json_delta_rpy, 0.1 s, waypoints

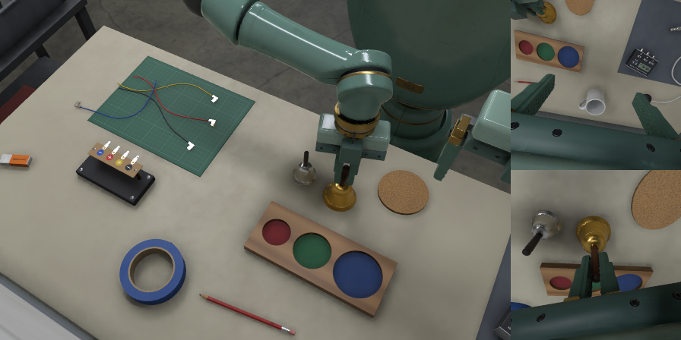R 461 -19 82, 19 7 -98, -32 95 0, 11. L 542 171 328, 0 0 -100, 0 100 0, 110. Camera 876 82 788, -42 -30 -86, -50 86 -5

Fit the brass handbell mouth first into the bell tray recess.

{"right": {"position": {"x": 0.7, "y": -0.4, "z": -0.2}, "rotation": {"roll": -0.1, "pitch": 0.0, "yaw": 0.0}, "grip": 0.00}, "left": {"position": {"x": 0.1, "y": -0.4, "z": -0.3}}}
